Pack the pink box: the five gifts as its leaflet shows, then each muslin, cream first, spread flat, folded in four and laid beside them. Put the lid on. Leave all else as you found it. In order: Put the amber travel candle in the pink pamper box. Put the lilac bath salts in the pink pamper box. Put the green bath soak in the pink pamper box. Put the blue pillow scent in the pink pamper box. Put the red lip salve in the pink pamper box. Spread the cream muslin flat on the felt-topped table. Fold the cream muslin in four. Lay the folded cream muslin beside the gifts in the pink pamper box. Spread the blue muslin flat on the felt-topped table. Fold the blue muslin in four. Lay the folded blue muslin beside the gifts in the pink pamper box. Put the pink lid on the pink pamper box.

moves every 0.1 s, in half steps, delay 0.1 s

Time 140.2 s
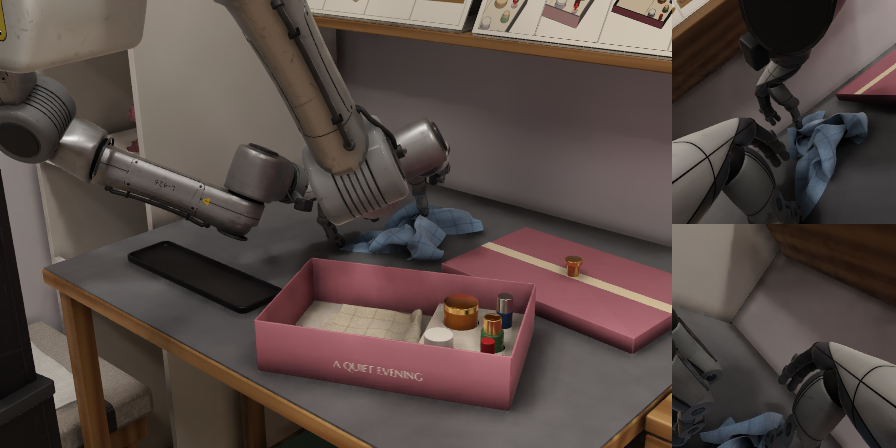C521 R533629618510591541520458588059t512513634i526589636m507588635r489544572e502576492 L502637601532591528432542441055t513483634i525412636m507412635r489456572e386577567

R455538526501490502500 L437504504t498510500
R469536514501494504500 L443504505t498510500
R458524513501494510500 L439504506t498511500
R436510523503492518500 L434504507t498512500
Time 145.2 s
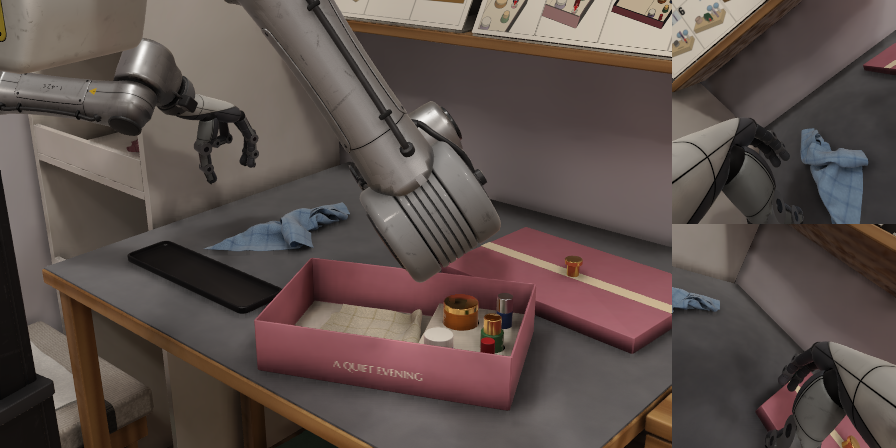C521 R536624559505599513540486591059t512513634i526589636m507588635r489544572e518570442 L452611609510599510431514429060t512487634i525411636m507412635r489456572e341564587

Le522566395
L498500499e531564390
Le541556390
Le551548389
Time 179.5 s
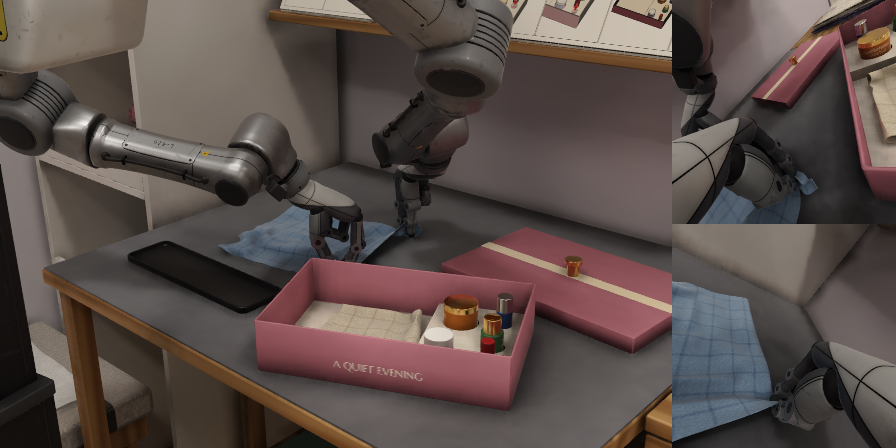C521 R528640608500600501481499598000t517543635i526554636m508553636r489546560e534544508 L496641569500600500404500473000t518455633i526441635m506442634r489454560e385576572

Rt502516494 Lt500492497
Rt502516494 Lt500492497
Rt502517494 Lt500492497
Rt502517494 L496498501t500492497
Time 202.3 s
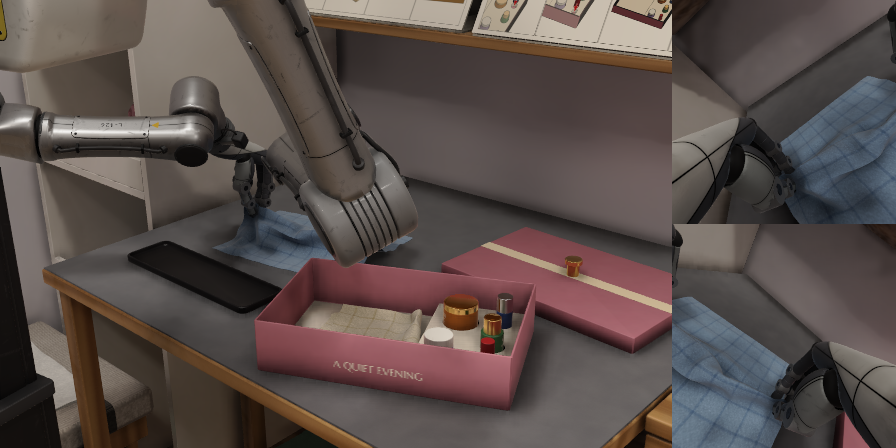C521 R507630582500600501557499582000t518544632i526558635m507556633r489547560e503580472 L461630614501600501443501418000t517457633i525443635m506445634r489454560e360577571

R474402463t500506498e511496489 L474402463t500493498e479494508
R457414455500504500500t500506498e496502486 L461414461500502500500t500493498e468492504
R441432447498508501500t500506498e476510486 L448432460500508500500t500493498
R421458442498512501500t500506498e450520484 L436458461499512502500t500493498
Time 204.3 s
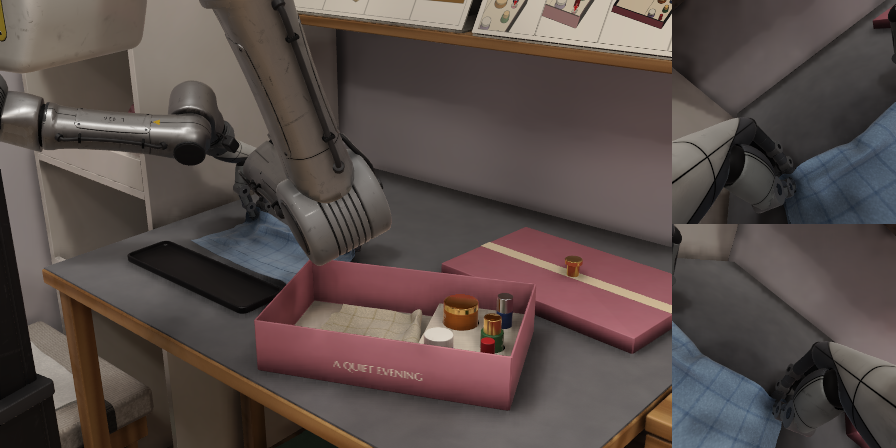C521 R503638585501600500569500572000t518545632i526558635m507556633r489547560e496581479 L462638624500600500431500428000t517457633i526444635m506445634r489454560e361574578

Rt500506498 L508502506t500492497m500503498
Rt500506498 Lt500492497i498506498
Rt500506498 L499496498502500499500t500492497
R501498498t500506498 L499498498t500492498
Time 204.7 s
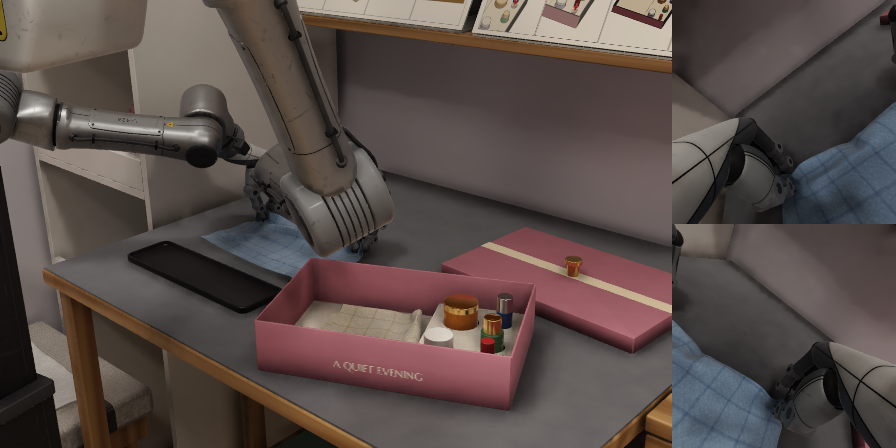C521 R505639588501600500569499572000t518545632i526558635m507556633r489547560e497581481 L465639627501600500431501428000t517457633i526444635m506445634r489454560e365574579

Rt500506498 Lt500492498
Rt500506498 Lt500492498
Rt500506498 Lt500492497m500504499
Rt500506498 Lt500492497i498507498
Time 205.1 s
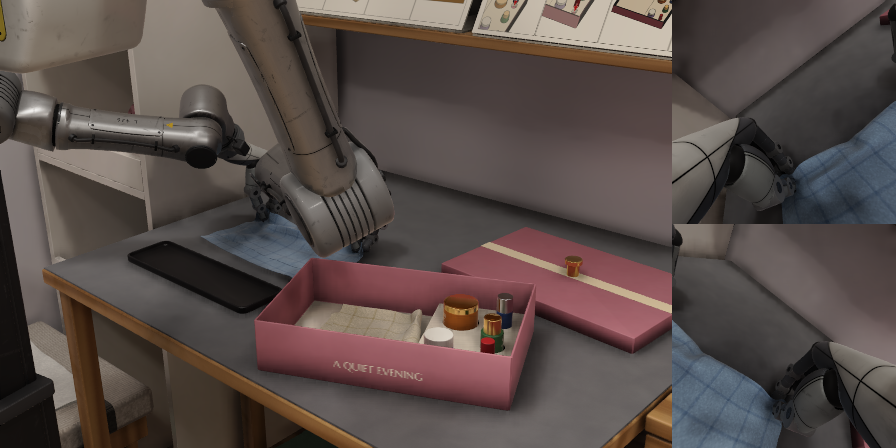C521 R506639588501600500569499572000t518545632i526558635m507556633r489547560e497581481 L465639627501600501431501428000t517457634i526444636m506444634r489454560e365574579

R500500500t500506498 Lt500492497
Rt500506498 Lt500491497m500504498
Rt500506498 Lt501491497
Rt500506498 Lt501490497m500504498
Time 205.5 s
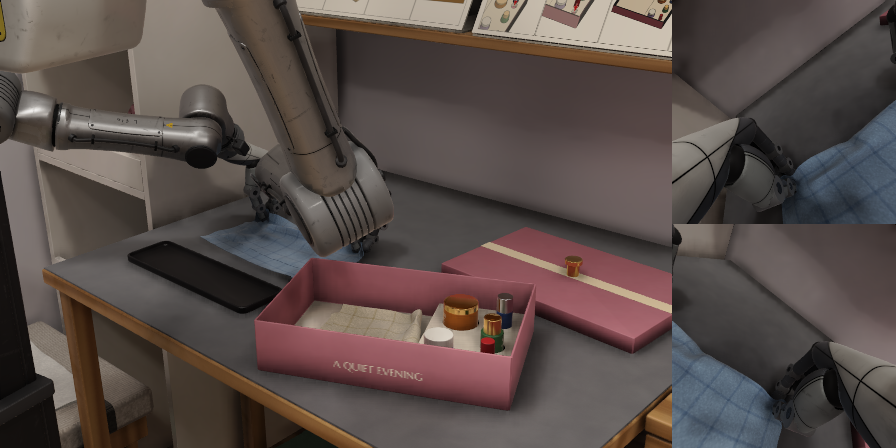C521 R506639588501600500569499572000t518545632i526558635m507556633r489547560e497580481 L465639627501600501431501428000t517458634i526444636m507445634r489454560e365574579

Rt500506498 Lt501490497
Rt500504499i499496499m500499500 Lt500492498i499505498m500502499r500500501
Rt499497501i499503500m500505501r500498504 Lt499500499i500498499m500495500r500501505
Rt498490502i500509501m500512502r500497507 Lt498508500i500490500m500488501r500501506
Rt498487502i500512500m500513501r500498507 Lt498511500i499490499m500486500r500503508
Rr500499506 Lt498511501i500488500m500489501r500502507
Rm500504500r500500505 Lt499505501m500495500
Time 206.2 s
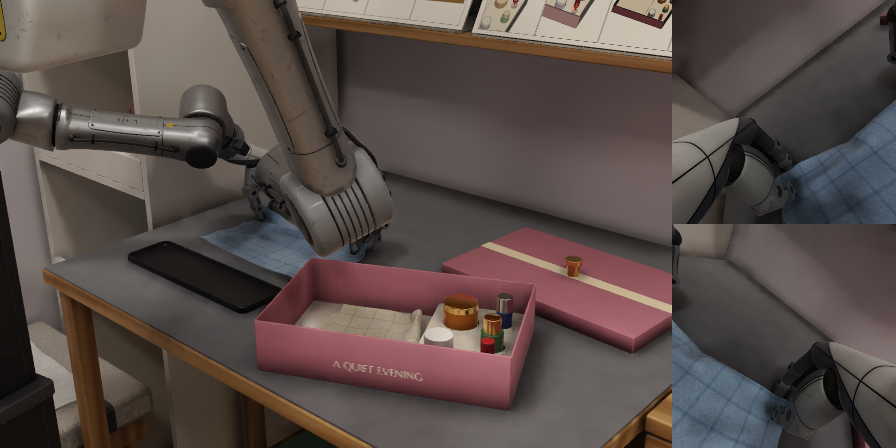C521 R506639588501600500569499572012t516537634i525565636m507566635r489544567e497580481 L465639627501600501431501428011t516463634i525437635m507435635r489455566e365574579

hold
hold
R499484498 L499484498
R499460498e513494501 L499460498
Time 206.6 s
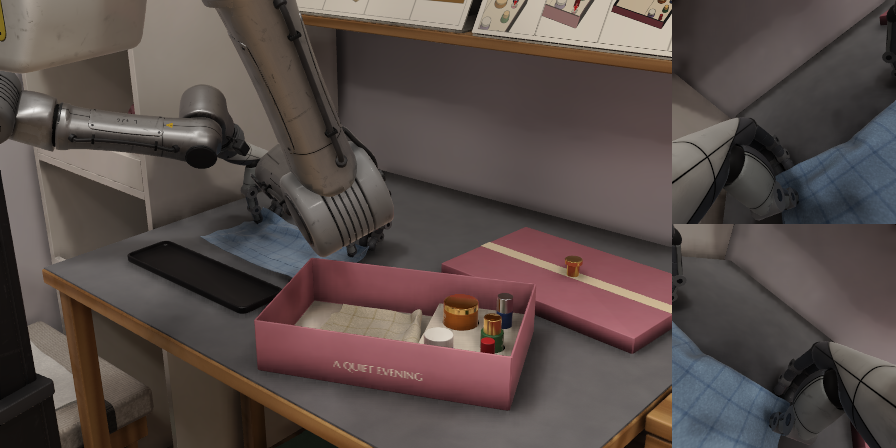C521 R506639588501600500569499572022t515531634i526570635m507570635r489544571e497580481 L465639627501600501431501428022t515468635i526430635m507430635r489457571e365574579

R499444498e517494502 L499442498
R499438498e516494504 L499436498
R496444476502496499500t499497500i500503500m500504500e515498479 L482434488502500499500t500503499i500497500m500497500
R494456438503490497500t499493500i500507500m500507500e520502435 L454430469507500494500t499506499i500494500m500494500
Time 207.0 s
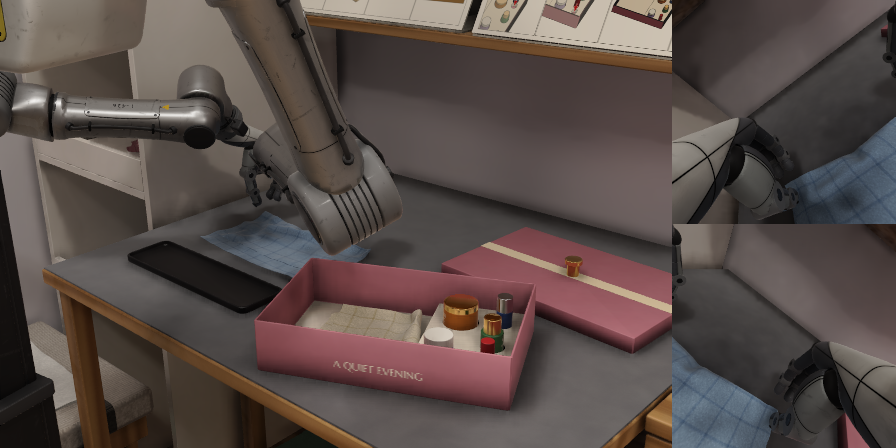C521 R506629588501600501569499572022t515531634i526570635m507570635r489544572e500580481 L465629627501600501431501428022t515468635i526430635m507430635r489457571e363572581

R493468405505484497500t498490500i500510500m500510500e525502400 L432430454511500489500t498510499i500491500m500491500
R492470392505482497500t498489499i500511500m500511500e529494389 L424428446513500486500t498511500i500490500m500489500
R491472395505480497500t498489499i500511500m500511500 L439444458510500491500t498511500i500489500m500489500
R493474396505480497500t498490499i500510500m500510500 L470474479t498511500i500489500m500489500
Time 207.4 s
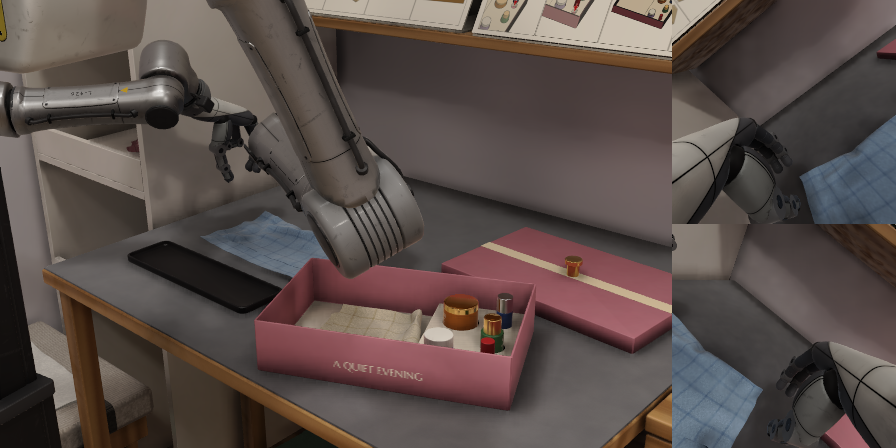C521 R505621572503600505562494578042t514522634i526580635m507580635r489544572e504580463 L453614620508599508431511428040t514477634i526421635m507421635r489457571e346572577

R494476398505480497500 L495496497500500500500t499507500
R494476398503480497500t499497500e526462388
R493474396505480497500e528452387
R491472395505480497500e524444386
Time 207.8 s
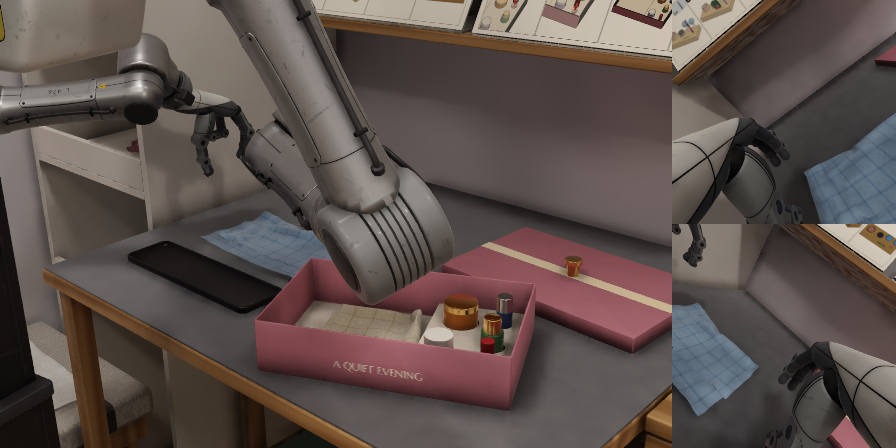C521 R504616551505599509550489586061t512512633i526589635m507590635r489544572e509574439 L450611618510599510432514428061t512487634i526411635m507410635r489457571e342572575

R490478416503484497500e516452411
R495488456
L498500501
hold
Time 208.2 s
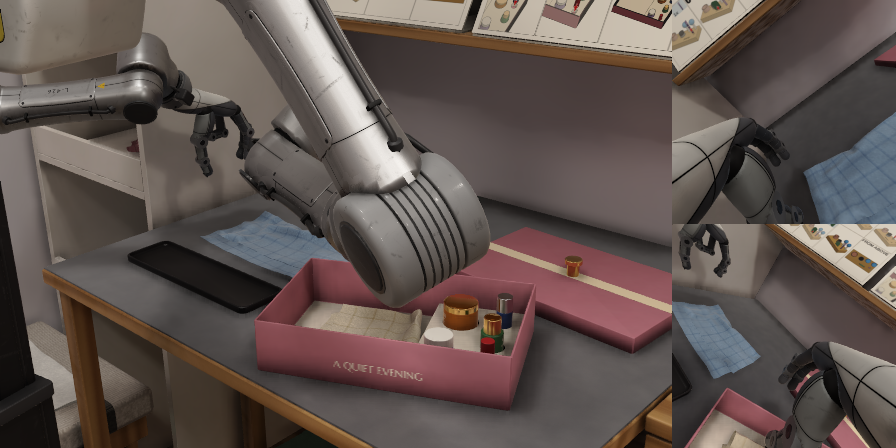C521 R502611535506599513540486591061t512512634i526590635m507590635r489544572e513565421 L450611617510599510432514428061t512488634i526410635m507410635r489457571e342572575

hold
hold
hold
L497496497
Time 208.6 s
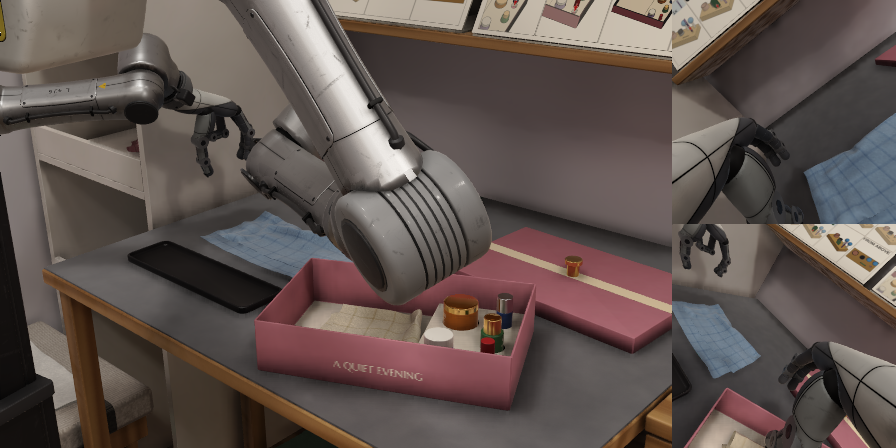C521 R503611536506599512540486591061t512512634i526590635m507590635r489544572e513565421 L450611618509599510432514428061t512488634i526410635m507410635r489457571e342572575

R497500497 L497498497
hold
hold
hold
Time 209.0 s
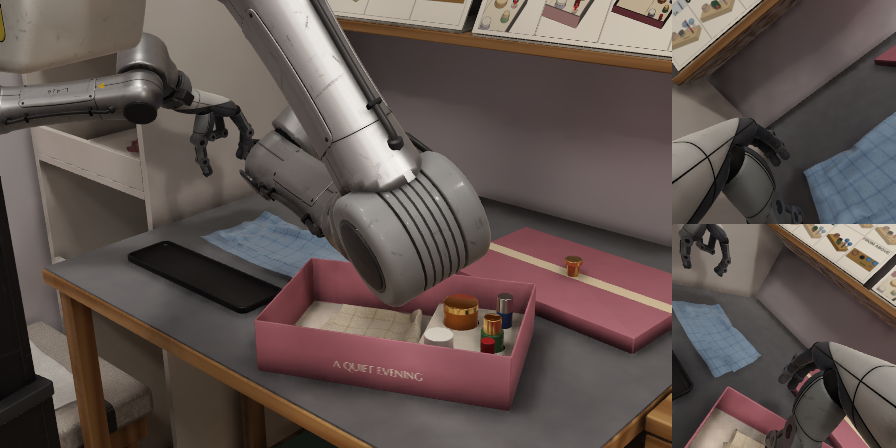C521 R502611535506599512540486591061t512512634i526590635m507590635r489544572e512565421 L450611617509599510432514428061t512488634i526410635m507410635r489457571e341572575

R494512539504506499500t500501500i500499500m500499500
R488528580507510496500
R485534601509512494500
R485534599509514494500e454552591
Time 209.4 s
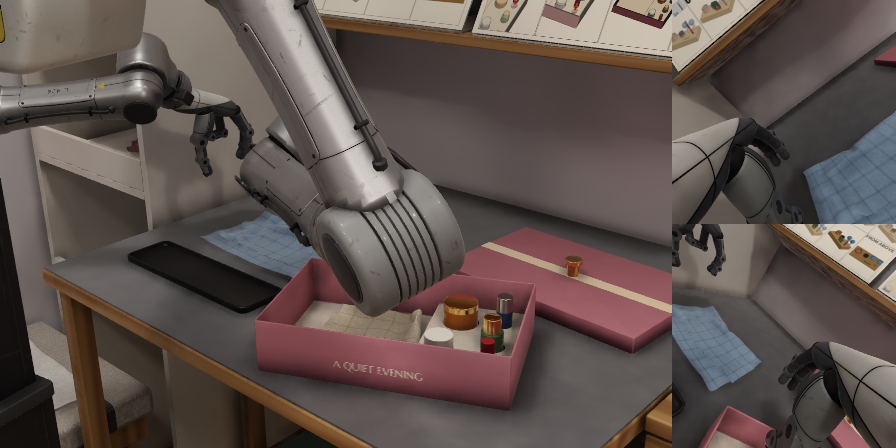C521 R501615546508599515544483588060t512513634i526589635m507589635r489544572e508571428 L450611617509599510432514428061t512488634i526410635m507410635r489457571e341572575

R484534597511514495500e454544593
R484534597511512495500e452538593
R484534597511512493500e451532596
R485536593509512494500e452524593
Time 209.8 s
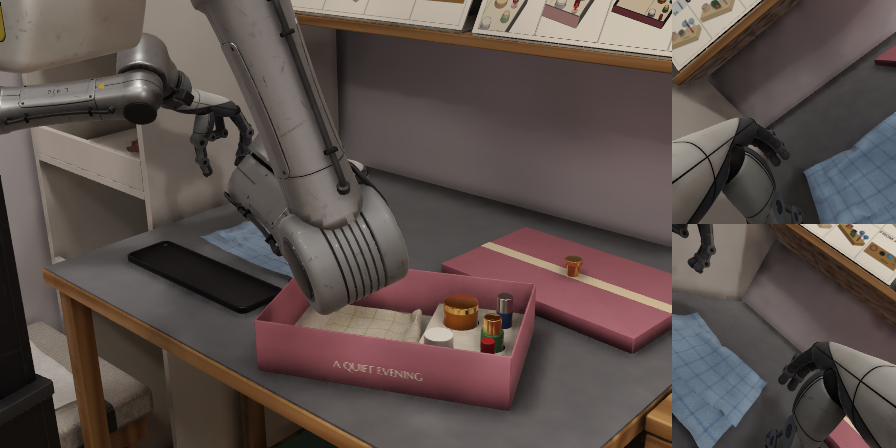C521 R498623567513597521551476582059t512513634i526589635m507589635r489544572e499581447 L450611617510599510432514428061t512488634i526410635m507410635r489457571e341572575

R488548573507510496500e461516572
R492558548506506498500e472510549
R497556519e482504525
R501542502e490502511
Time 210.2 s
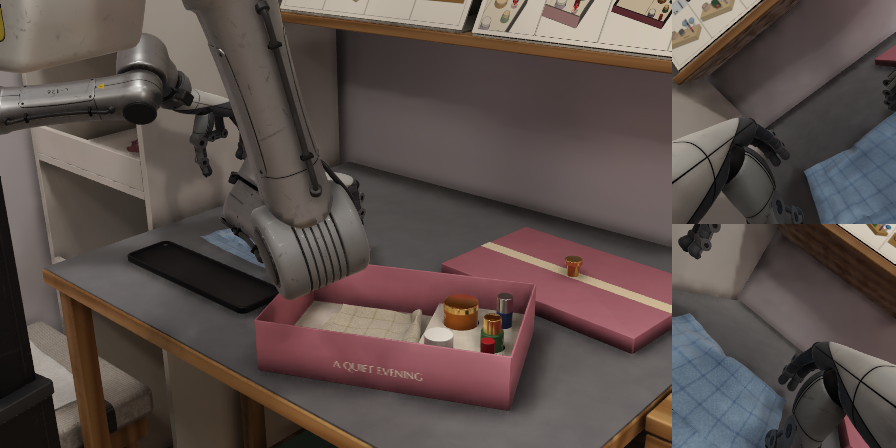C521 R496634581517596523556471578059t512513634i526589635m507589635r489544572e490584462 L449611618510599510432514428061t512488634i526410635m507410635r489457571e341572575

R501524496e497500503
R498510494e498500501
R489502490e495502495
R481502482e491504488
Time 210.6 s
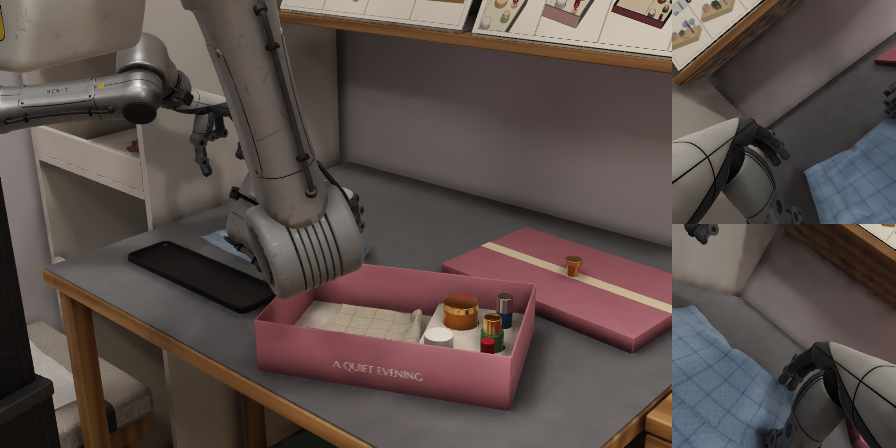C521 R496638581517596524556471578058t513515633i526589635m507589635r489544572e489585463 L449611617510599510432514428061t512488634i526410635m507410635r489457571e341572575

R474500478t499497501e486504485
R474496478e486502485
R483476484t499496501e493500489
R493452489t499495500i500501500m500501500e504498493
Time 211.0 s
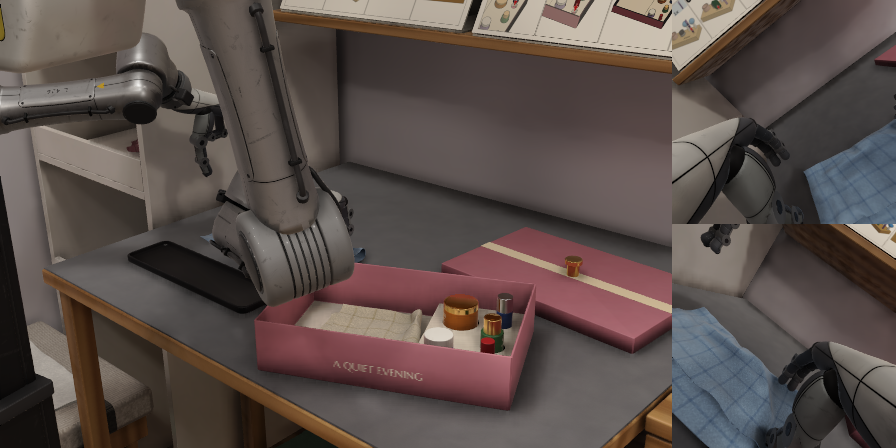C521 R491637577516596524556471578059t513514634i526589635m507589635r489544572e486585460 L449611617510599510432514428061t512488634i526410635m507410635r489457571e341572575

R502434485496494501500t500498499e524494488
R504428474491486504500t500500499e542490479
R506434461487478506500t500501500e561482472
R508446450484472508500
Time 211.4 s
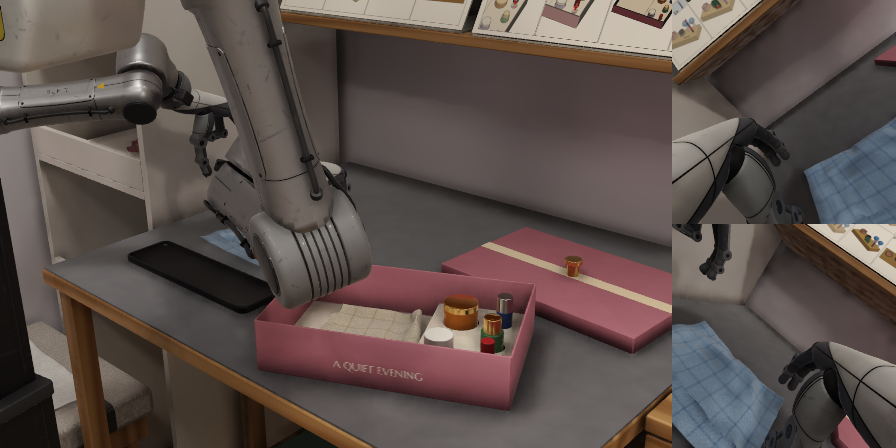C521 R491624573513597521551475582062t512511634i526590635m507590635r489544572e490584456 L449611617510599510432514428061t512488634i526410635m507410635r489457571e341572575

R508452446482468509500
R505454449482468509500
R503470466487480506500
hold
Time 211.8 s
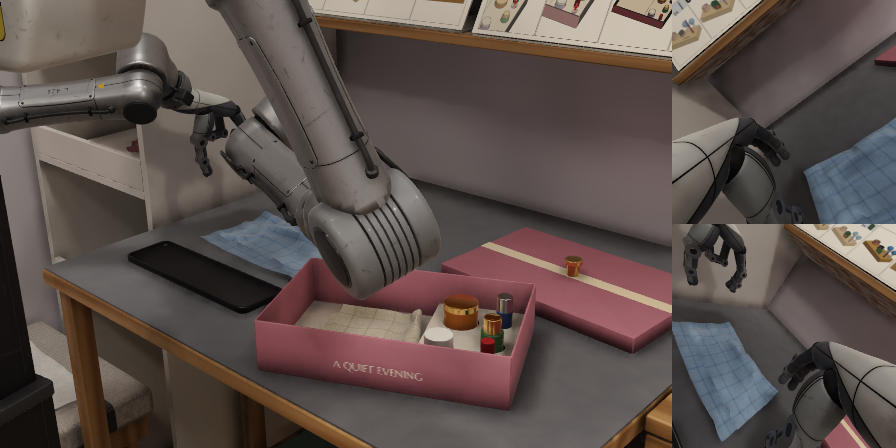C521 R492615563504599512533488594062t512512634i526590635m507590635r489544572e506578450 L450611617510599510432514428061t512488634i526410635m507410635r489457571e341572575

hold
hold
hold
hold
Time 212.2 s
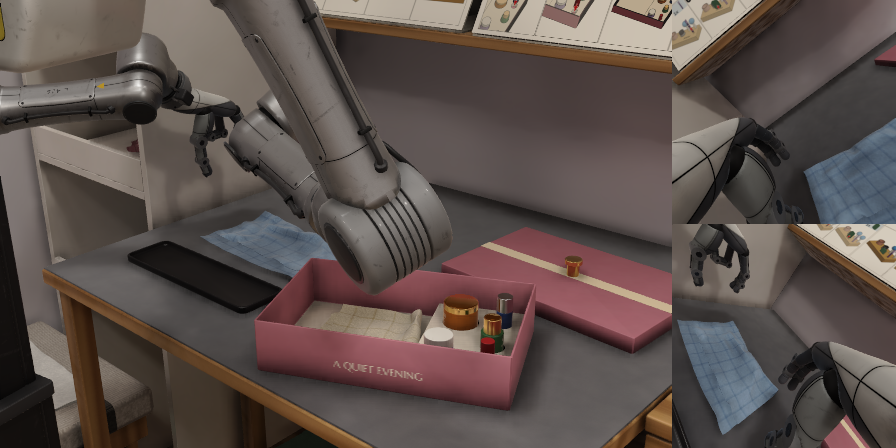C521 R492614562504599510532489594062t512512634i526590635m507590635r489544572e509577449 L449611617510599510432514428061t512488634i526410635m507410635r489457571e341572575

hold
hold
R500498500
Le512518474
Le526538441
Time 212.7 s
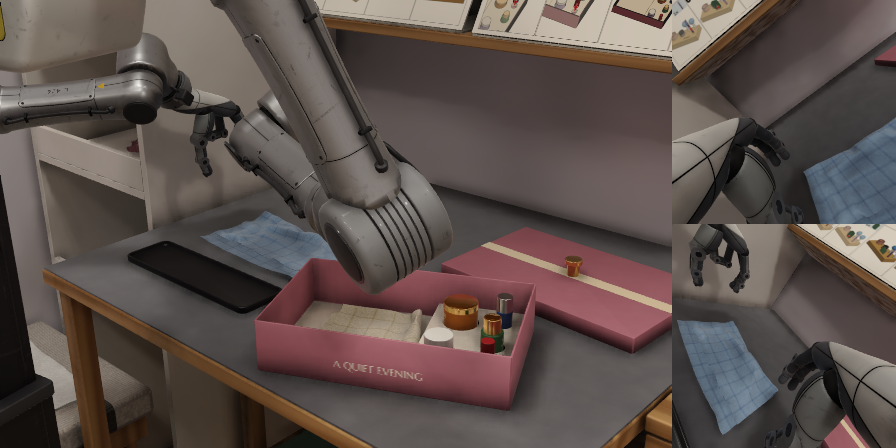C521 R493614562504599510532489594062t512512634i526590635m507590635r489544572e509577450 L449611617509599510431514428061t512488634i526410635m507410635r489457571e341572575

L501498498e537548420
Le544544416
L499498498e550540416
Le556534415
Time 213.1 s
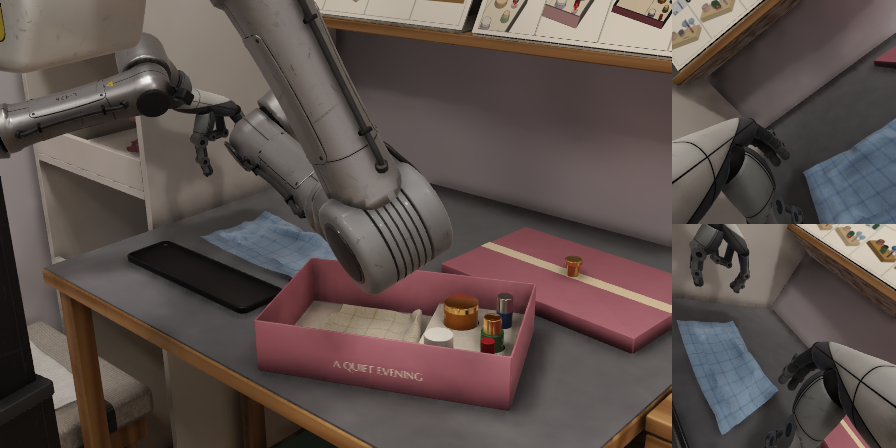C521 R493614562504599510532489594062t512512634i526590635m507590635r489544572e509577450 L450611617510599509431514429061t512488634i526410635m507410635r489457571e348580560

Le549524433
hold
hold
hold
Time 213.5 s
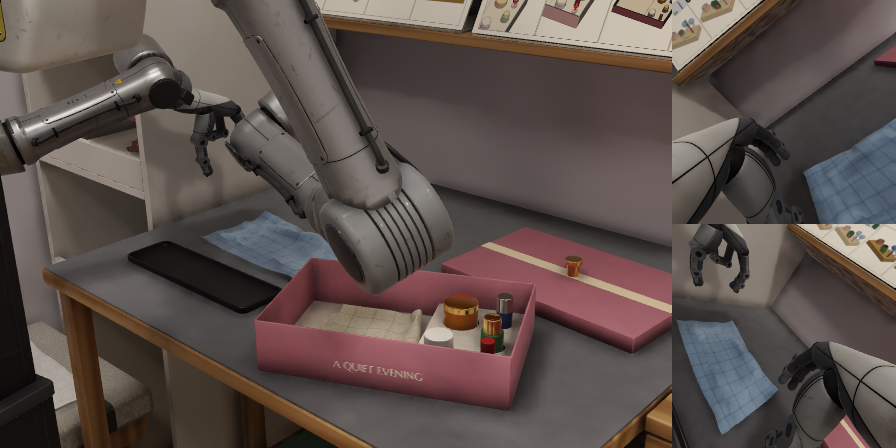C521 R493614562504599510532489594062t512512634i526590635m507590635r489544572e509577450 L450611617510599510431514428061t512488634i526410635m507410635r489457571e357585548

hold
B495500493
B482499477
B468498459
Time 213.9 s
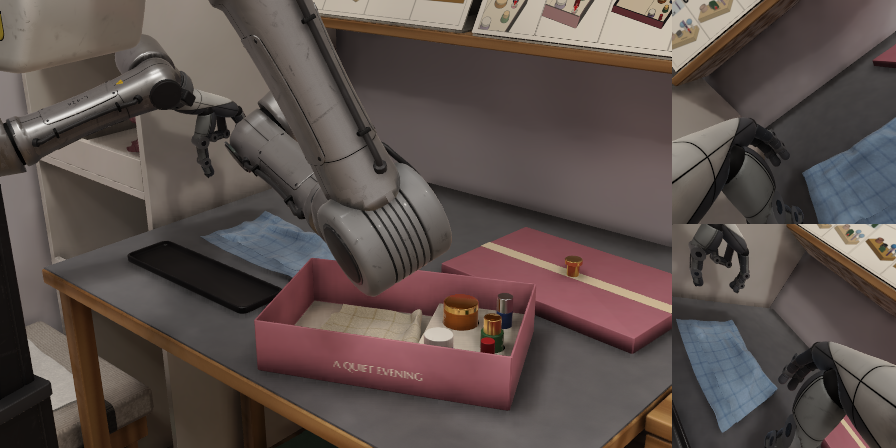C521 R493614561504599510534490594062t512512634i526590635m507590635r489544572e508577449 L451612616510599509430513429061t512488634i526410635m507410635r489457571e357585547

B460498449
B460498449
B469498461
B483499478
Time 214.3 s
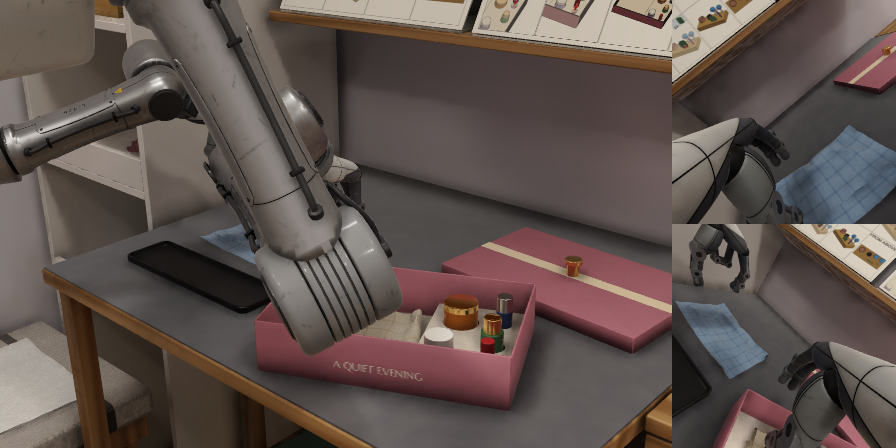C521 R494613532505599510546489588062t512512634i526590635m507590635r489544572e495577423 L460610593511599509421514440061t512488634i526410635m507410635r489457571e358585540

hold
hold
hold
hold
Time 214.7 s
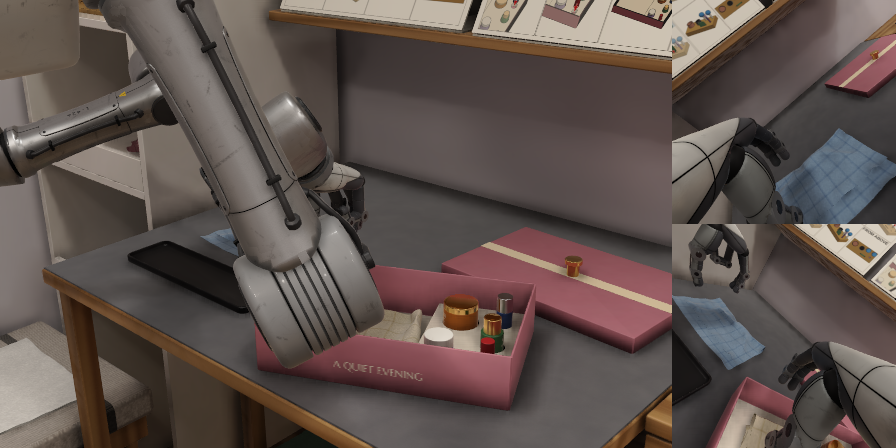C521 R495615531505599509548489587062t512512634i526590635m507590635r489544572e491577416 L463612593511599508420513441061t512488634i526410635m507410635r489457571e358585539

hold
hold
hold
hold
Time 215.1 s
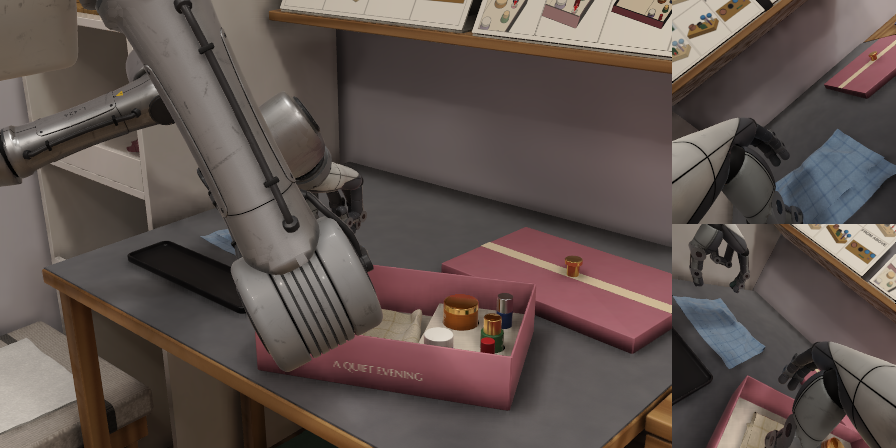C521 R494614529506599509548489587062t512512634i526590635m507590635r489544572e491577416 L462611591511599508420514442061t512488634i526410635m507410635r489457571e358585539

hold
hold
R482500525500484500500 L505506503501516502500
R467502554498468499500 L513514509501532502500
